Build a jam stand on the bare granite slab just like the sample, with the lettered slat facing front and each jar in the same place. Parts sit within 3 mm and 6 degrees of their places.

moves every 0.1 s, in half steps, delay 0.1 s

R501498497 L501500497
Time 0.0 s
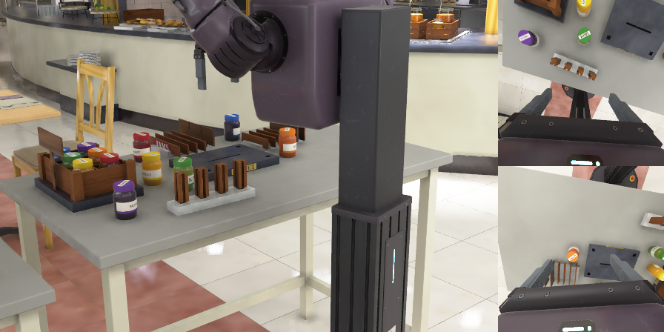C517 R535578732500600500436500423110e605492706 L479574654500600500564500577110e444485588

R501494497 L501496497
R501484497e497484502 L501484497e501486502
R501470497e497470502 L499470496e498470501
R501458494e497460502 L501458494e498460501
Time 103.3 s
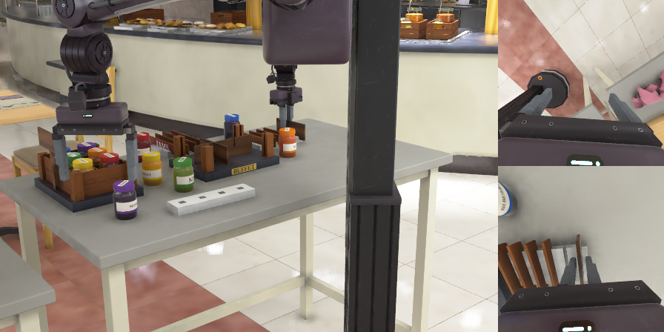C517 R529638806501600500578500563012e532510752 L432590523500600500401500510110e496503493

R503498498
hold
hold
R502498499
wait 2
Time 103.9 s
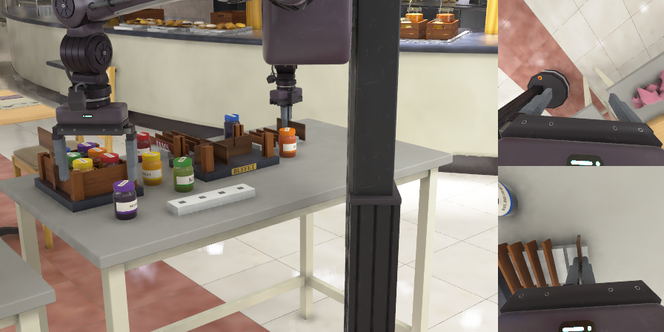C517 R529638806500600500578500563005e532510752 L432590523500600500401500510110e496503493

R502488499
R502472499
R501440497
R501412494
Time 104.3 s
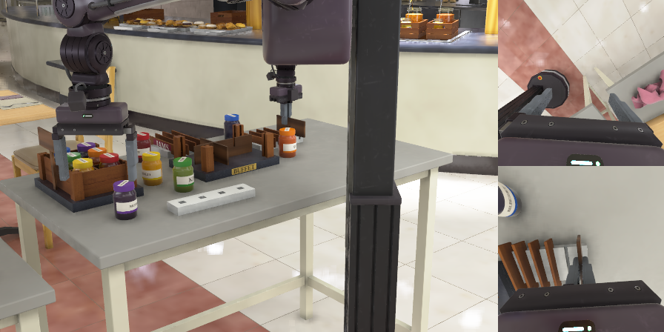C517 R529631806500600500578500563005e530503752 L432590523500600500401500510110e496503493

R499400491
R492408481
R472440456
R449472428
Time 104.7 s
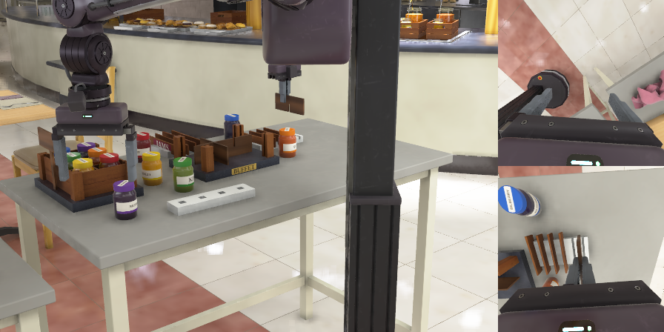C517 R526613801500600501578500563005e524485748 L432590523500600500401500510110e496503493

R437490410
R431496402
R428500397500502500500
R426498398
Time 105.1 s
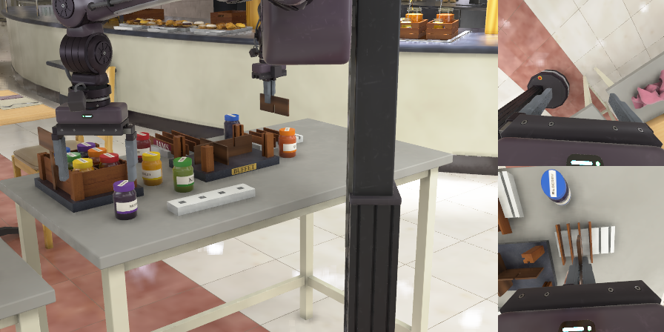C517 R508612777500600501578499562005e519475743 L431590523500600500401500510110e496503493

R427498399497502499500e479480485
R427498399e478486488
R429500398e482494495
R428500401e486502500
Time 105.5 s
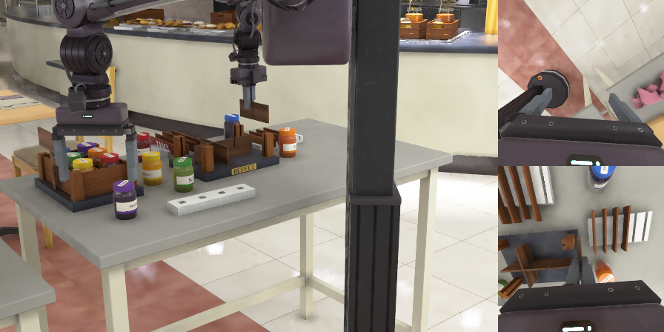C517 R493612758501600500579500562005e515471741 L432590523500600500401500510110e496503493

R437510410e483518506
R449518426500502500500
R469524456
R488524482
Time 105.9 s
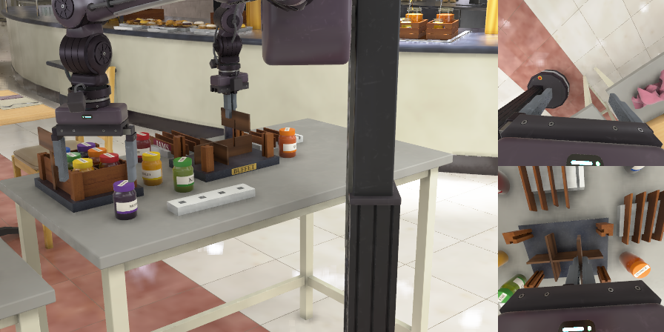C517 R482616742501600500579499561005e512477743 L431590522500600500401500510110e496503493

R499516496
hold
hold
hold
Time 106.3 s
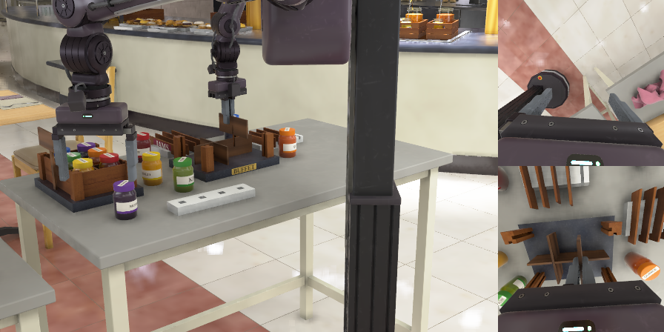C517 R482618741501600500579500561005e512479744 L432590523500600500401500510110e496503493

R501506502
R501514504
R502514503
R503508501
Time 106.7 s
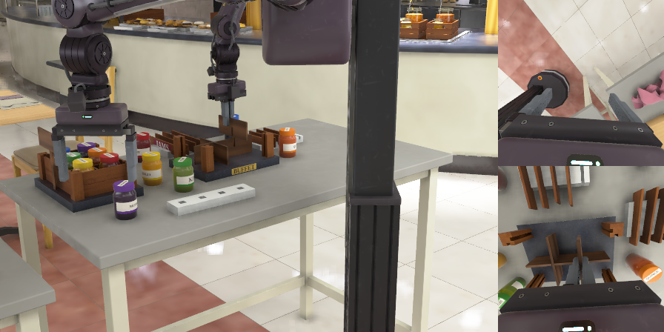C517 R481620742501600500579500561005e512481745 L432590523500600500401500510110e496503493

R502506499
R503506498
hold
hold
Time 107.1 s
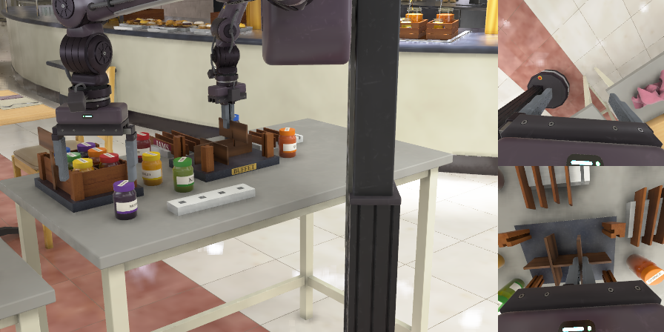C517 R481622741501600500579500561005e512483746 L432590523500600500401500510110e496503493

hold
R503508501
R503520501
R503524501
R503522501
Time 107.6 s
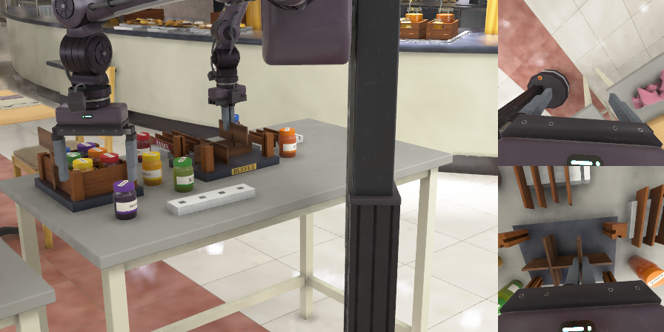C517 R482625741501600500579499561005e512487747 L432590523500600500401500510110e496503493

R502514499
R502508499
R503506501
R502504499
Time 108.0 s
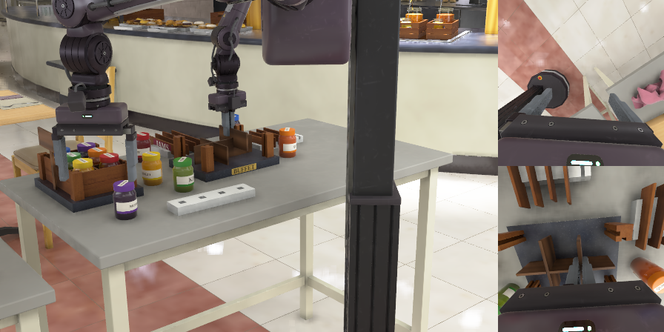C517 R482628742501600500579499561005e512490748 L432590523500600500401500510110e496503493

R502502499
hold
hold
hold
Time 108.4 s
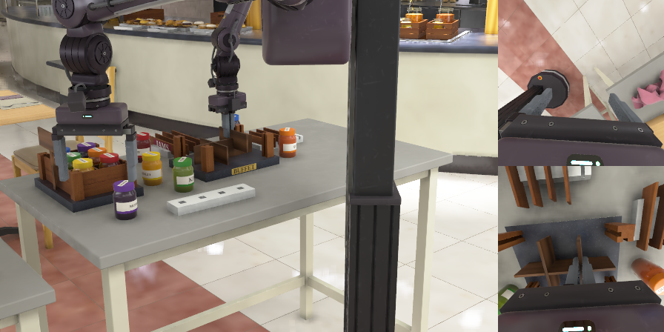C517 R481629742501600500579500561005e512490748 L432590523500600500401500510110e496503493

R502508499
R502518499e492520503
R503522501e496524505
R501520502e498522504
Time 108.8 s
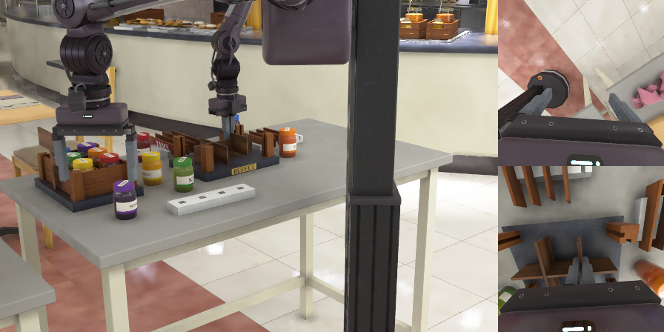C517 R481633742501600500579499561005e512494749 L432590523500600500401500510110e496503493

R503514501e499516503
R502508499501500502513
R502502499
hold
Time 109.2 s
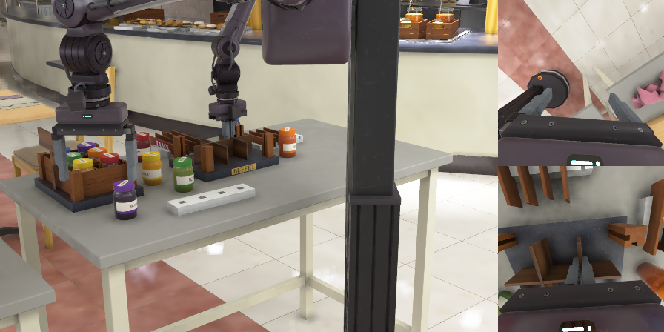C517 R481635742500600500579500561005e512496749 L432590523500600500401500510110e496503493

hold
hold
hold
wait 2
R502482499
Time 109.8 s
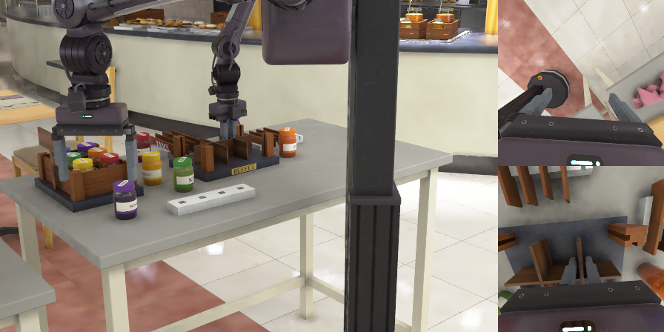C517 R481635742500600500579500561018e512496749 L432590523500600500401500510110e496503493

R502464499
R502444499
R503428498
R503422501
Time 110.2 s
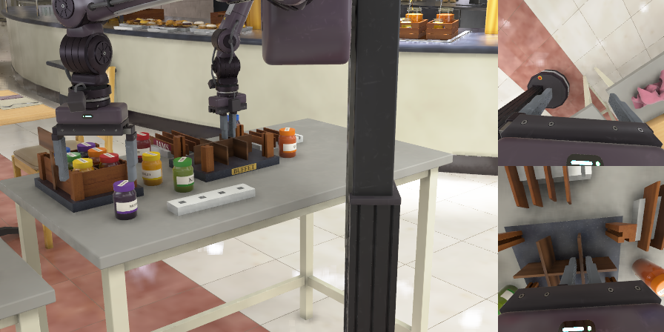C517 R481625742500600500579500561018e513485747 L432590523500600500401500510110e496503493

R503426501
R503440501e499442472
R503456501
R503478501
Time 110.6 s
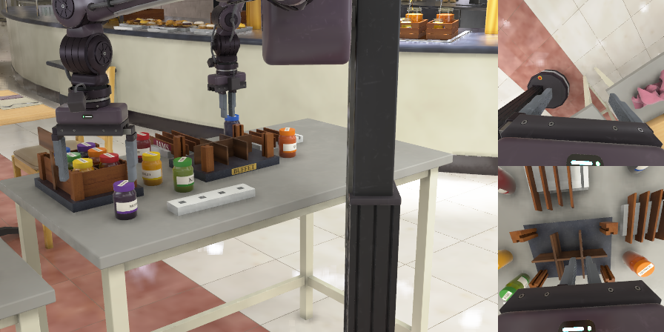C517 R481611742500600501579500561018e513471741 L432590523500600500401500510110e496503493

R503494501
hold
hold
hold
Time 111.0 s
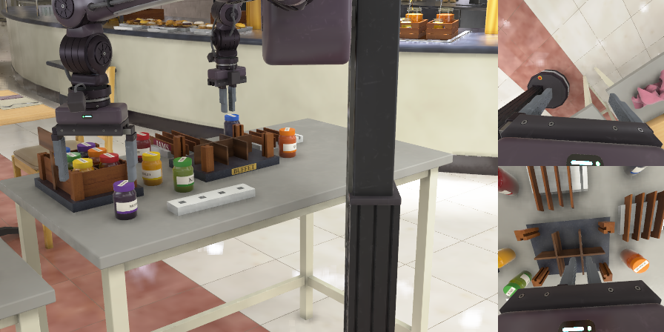C517 R481609742500600500579500561018e514471740 L432590523500600500401500510110e496503493

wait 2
R503498501
R503496505500502500500
R503496508501504502500e510504505
R502496511501504502500e516506506
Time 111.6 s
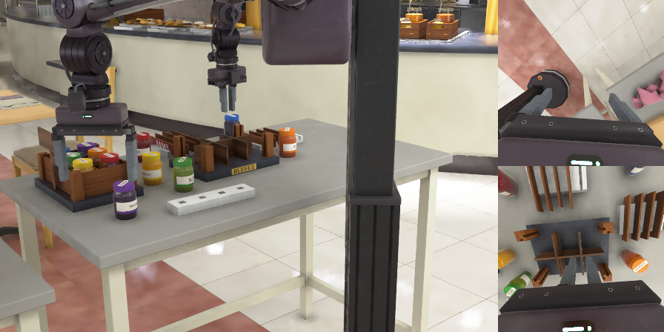C517 R481609743500600501580500560018e515471741 L432590523500600500401500510110e496503493

R504494514501506502500e518506505
R505494516501508502500e520506506
R504494514499508503500e524508508
R507494514499510503500e527510509
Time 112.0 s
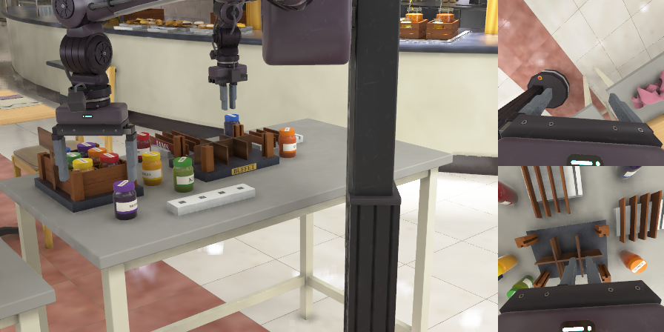C517 R482608746498600501583501555018e520472742 L432590523500600500401500510110e496503493

R508496516501510504500e530512509
R505498516501510504500e533514510
R506498513498512504500e535520510
R507500510497512502500e535522510
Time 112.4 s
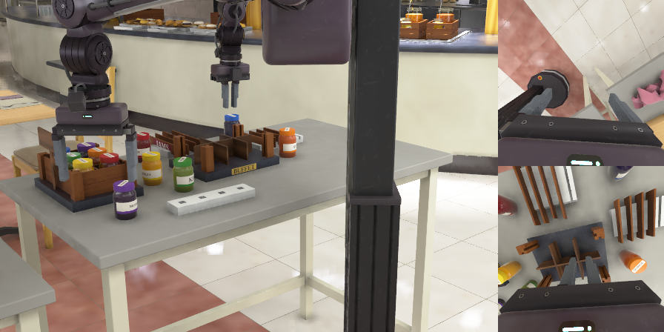C517 R483607749496600500588504548018e527474744 L432590523500600500401500510110e496503493

R506502506497512502500e534526511
R504504502495512503500e534530511
R503508498495512503500e534534511
R500510493494510502500e532538513
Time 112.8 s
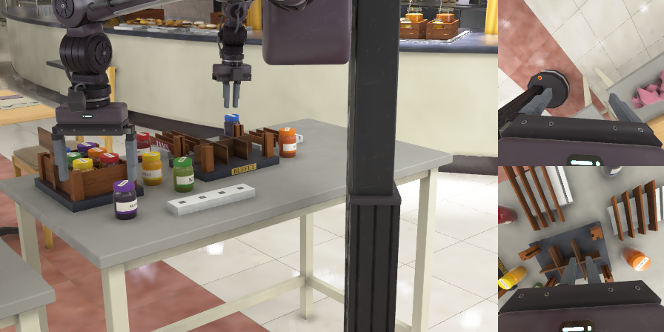C517 R484608750494600497592507539018e535480746 L432590523500600500401500510110e496503493

R497510488492508503500e527540511
R494514483492508503500e521542510
R489514479491506501500e517546511
R486514475489504502500e514548510
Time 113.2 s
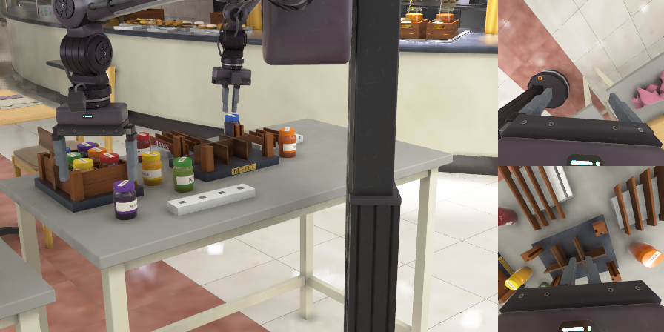C517 R482611746492599491594511533018e541489748 L432590523500600500401500510110e496503493

R483512470489502502500e508546509
R478512466491500501500e501550509
R474510467490498499500e489548509
R470506465490496499500e487544509
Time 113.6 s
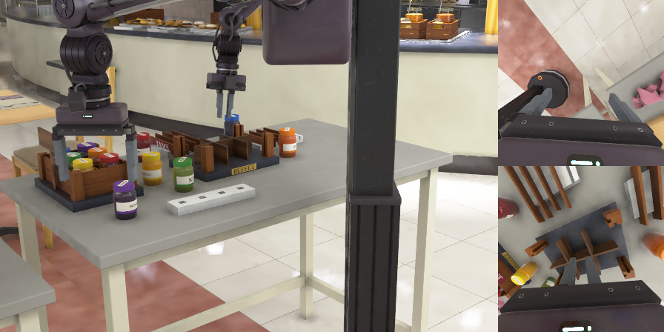C517 R476614739491598483594514532018e541499750 L432590523500600500401500510110e496503493

R468504466493494500500e484538508
R467500467493494500500e477536508
R467496467494492499500e471530507
R464492471497490499500e466526506
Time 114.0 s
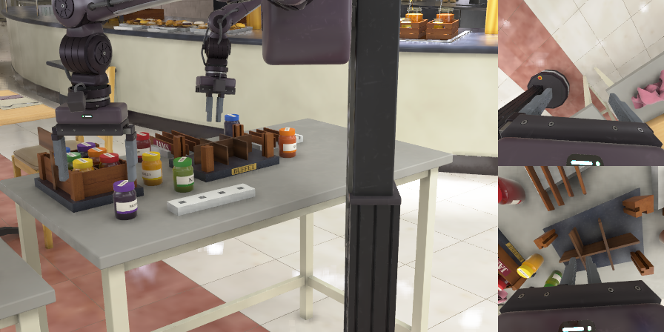C517 R469615732493597477592515536018e537507751 L432590523500600500401500510110e496503493

R464488474500490500500e464522504
R464484478500488500500
R466482484502488499500
R466480489503490498500e462510501
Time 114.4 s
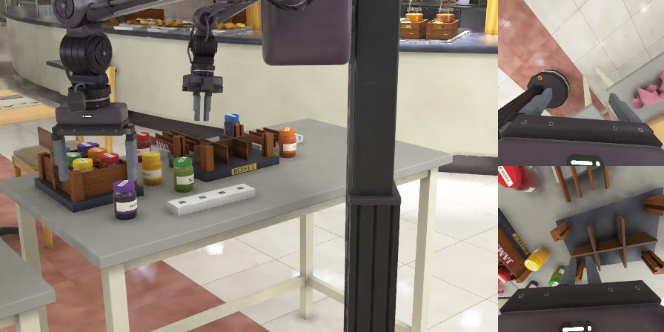C517 R460612727495597477589515544018e530511752 L432590523500600500401500510110e496503493

R468476492504488499500
R470472498507488500500
R472470501507490500500
R474470505509492499500e467500500
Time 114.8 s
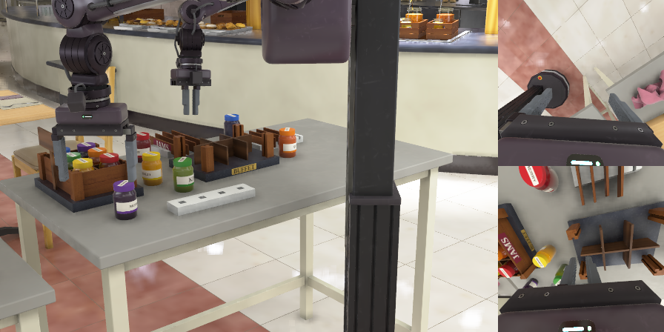C517 R453606726498598481585512552018e523512752 L432590523500600500401500510110e496502493

R476470511509492499500
R477466513509492499500
R482468512511494498500
R484468515512496500500
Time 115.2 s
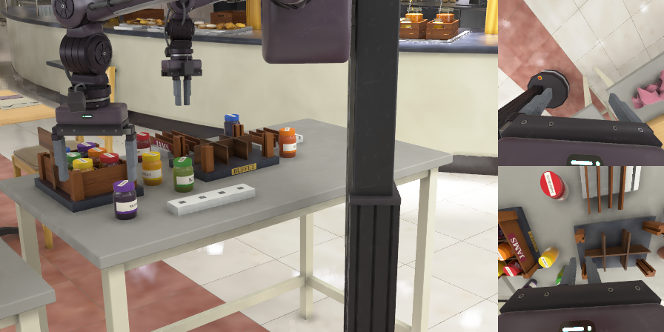C517 R447599729499599489582507557018e518511751 L432590523500600500401500510110e496502493

R487470516509496499500
R488470515509496499500
R491474515509496499500
R493476514507498500500
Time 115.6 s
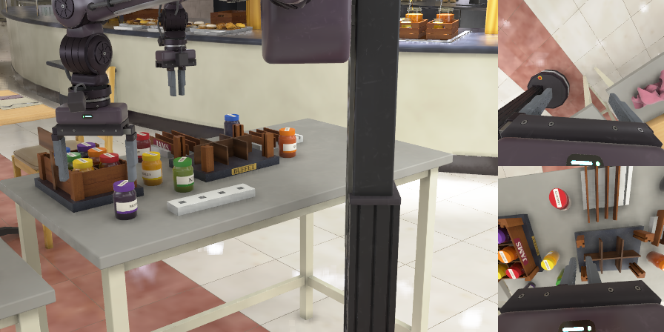C517 R444593733500600496580502560018e515511751 L432590523500600500401500510110e496502493

R493478512506498501500
R497482509506498501500
R498486508504500499500
R501490504
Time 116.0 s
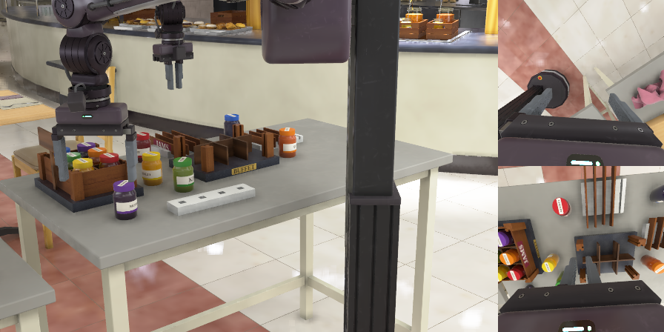C517 R443589735500600499579500561018e513509751 L432590523500600500401500510110e496502493

R501496502
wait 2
R502498499
hold
R506500501
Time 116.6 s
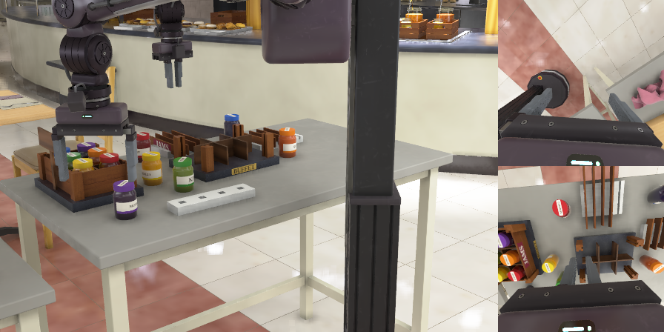C517 R443588735500600500579500561018e513508750 L432590523500600500401500510110e496502493

R513506508
R529516522
R556532542
R580546560
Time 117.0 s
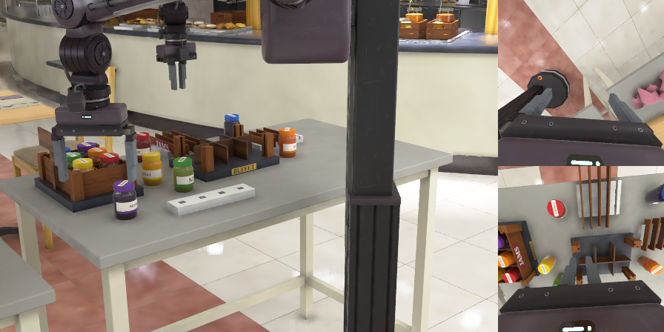C517 R449592740501600500579500561018e520509751 L431590522500600500401500510110e496502493

R593556573500498500500
R595558576
R595558576
R595558576e561500491 Le493498500
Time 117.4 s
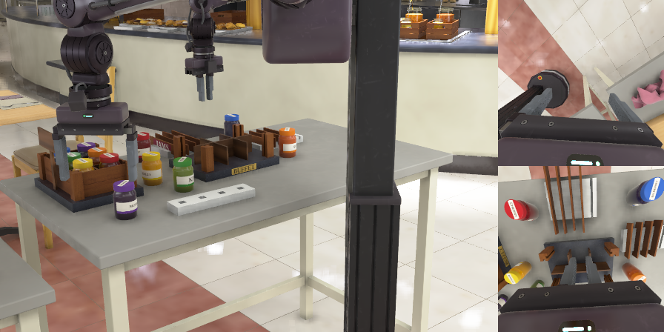C517 R469605757501600499579500562018e537508751 L432590523500600500401500510110e496502493

R595558576501498502500
R592558576
R593560573500498500500
R579564563
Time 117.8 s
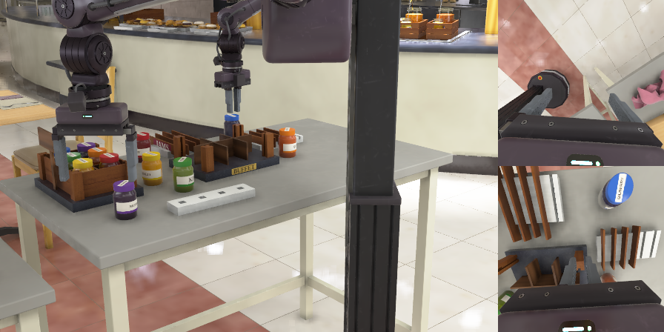C517 R490619774501600499578500563018e546507750 L432590523500600500401500510110e496502493

R556570542
R531566523
R512544507
R503522501
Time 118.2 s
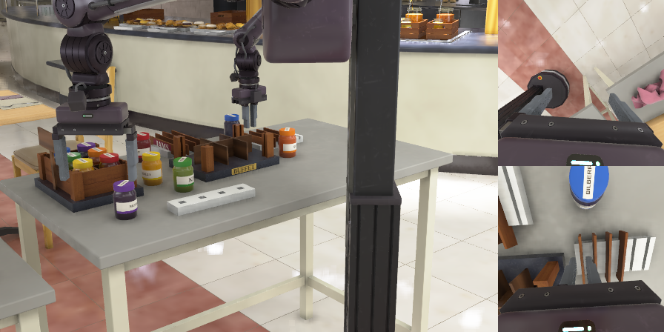C517 R498633781501600499578500563018e540509751 L432590523500600500401500510110e496502493

hold
R503500498
hold
hold
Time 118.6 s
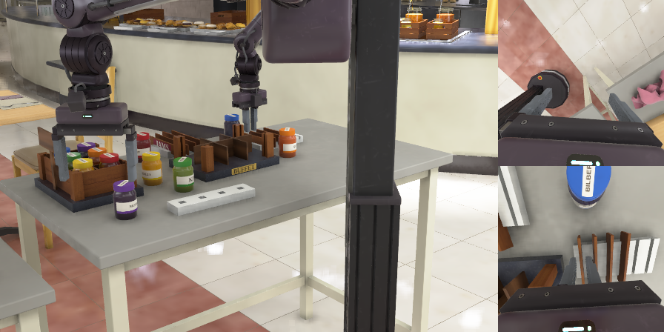C517 R498634781500600499578500563018e539509751 L432590523500600500401500510110e496502493

R499512498
R499526498
R501528497
R502524496501500502482
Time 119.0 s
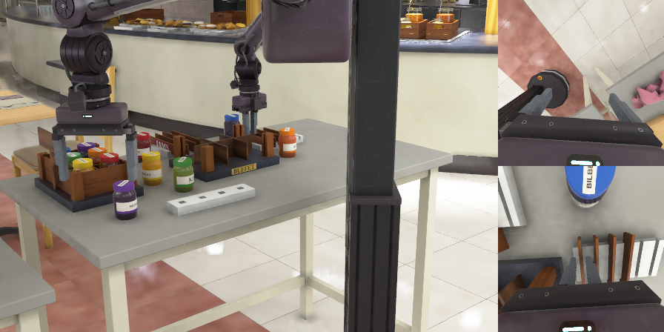C517 R498639780501600499578500563018e535510752 L432590523500600500401500510110e496502493

R503516498
R503506498
hold
hold
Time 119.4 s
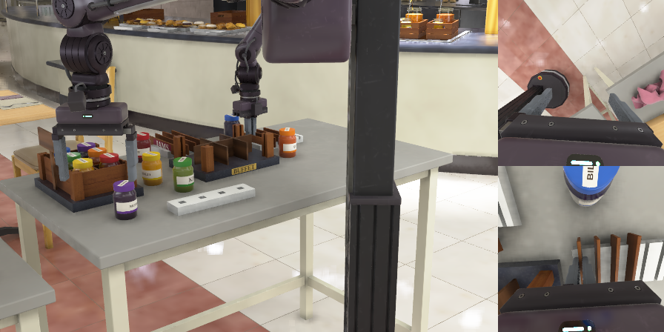C517 R498641780500600500578500563005e533511752 L432590523500600500401500510110e496502493

hold
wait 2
R502486499
R502468499
R502432499500500500500
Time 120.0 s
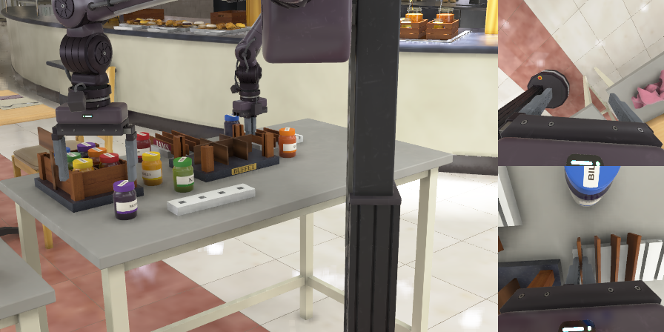C517 R498638780500600500578500563005e536510751 L432590523500600500401500510110e496502493

R501402497
R496398486
R483416470
R459450441
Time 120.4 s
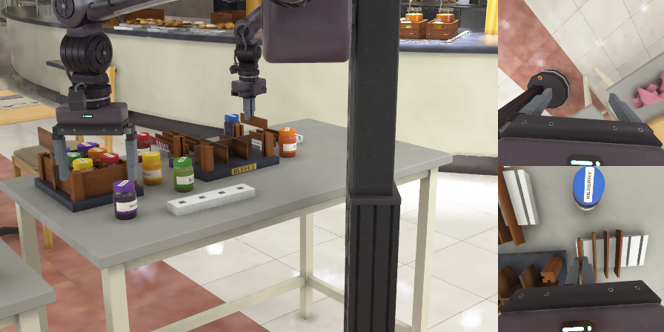C517 R497620778499600500578500563005e550505749 L432590523500600500401500510110e496502493

R435480411
R422496395499502498500
R420498392
R421498389500502500500
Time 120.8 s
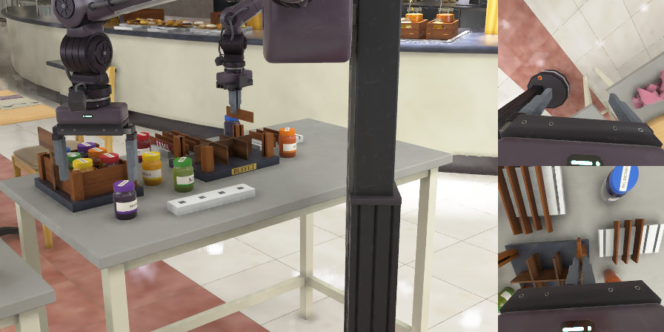C517 R482616759500600500578500562005e542507751 L431590523500600500401500510110e496502493

R422498388
R423500390
R423500393500502500500
R428498401
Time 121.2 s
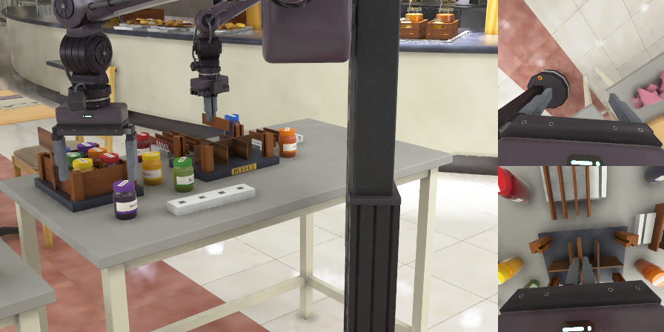C517 R464616734500600500579500562005e524511752 L432590523500600500401500510110e496502493

R440500415
R464506445
R485510477
R498506494
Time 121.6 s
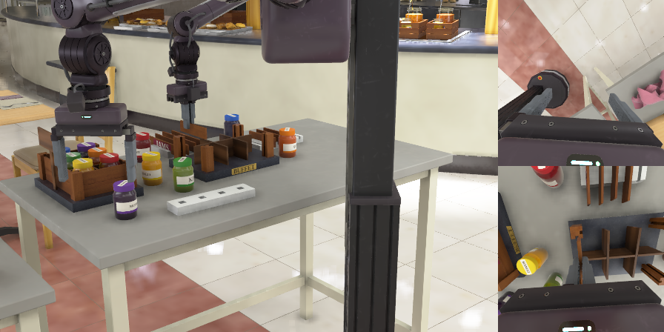C517 R453617719501600501579499561005e511515750 L431591522500600500401500510110e496502493

R503502501
hold
hold
hold
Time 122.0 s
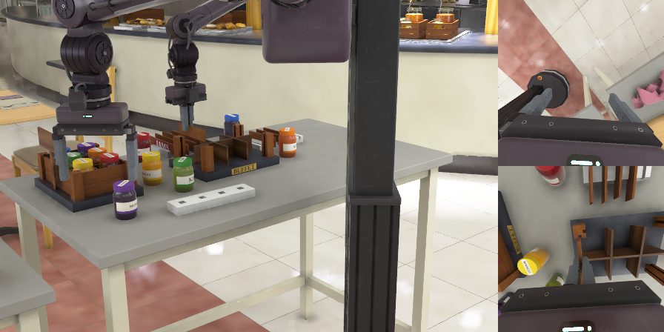C517 R452617719500600500579500561005e511515750 L432590523500600500401500510110e496502493

hold
R503508501
R503516501
R503514501e486498497
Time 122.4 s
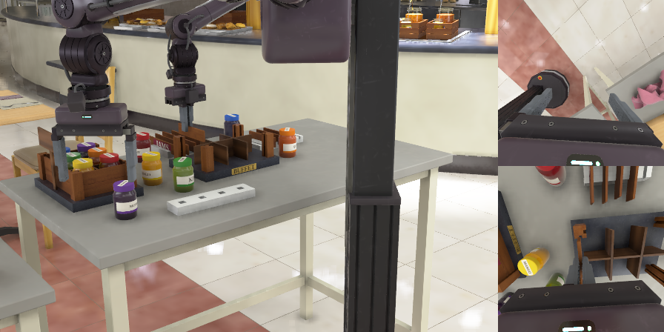C517 R452619719500600500579500561005e510515749 L432590523500600500401500510110e496502493

R503508501
R500504500
R503506501
hold
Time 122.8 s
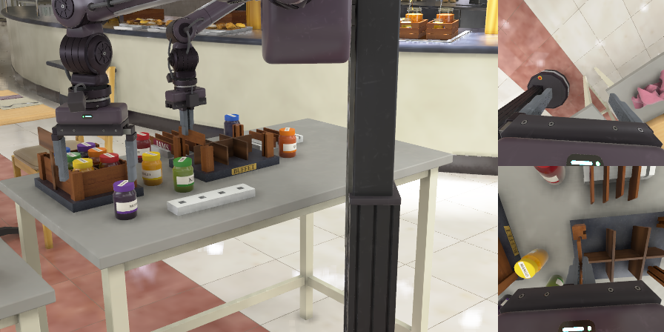C517 R452620719500600501579500561005e509515749 L432590522500600500401500510110e496503493

hold
R503506501
hold
R503504501
R504496502
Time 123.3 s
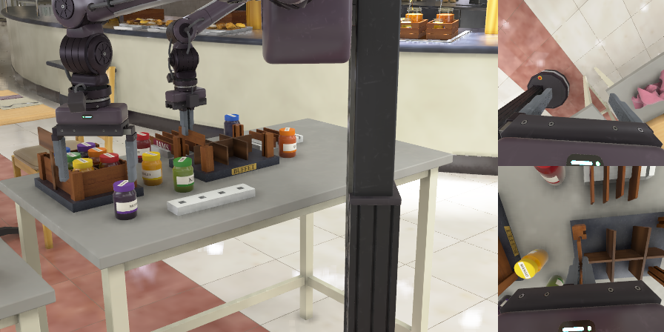C517 R452620719500600501579500561005e509515749 L432590522500600500401500510110e496502493

R504488502
R503490501497502499500
R503498501496502498500
R503506501
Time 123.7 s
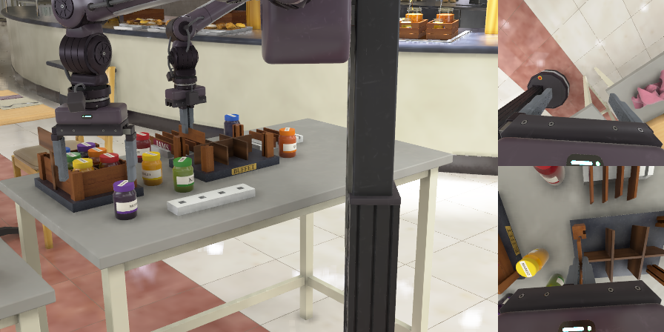C517 R452619719501600499580500560005e510514749 L432590523500600500401500510110e496503493

R502508499
R502510499
R503508501
R503506501
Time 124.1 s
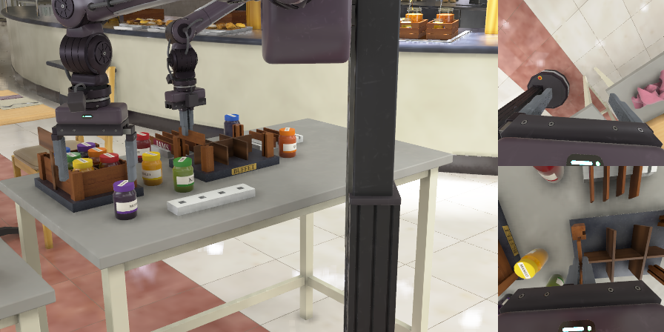C517 R452621719502600498580500560005e509515749 L432590523500600500401500510110e496503493

hold
hold
hold
R503490501
R503480501
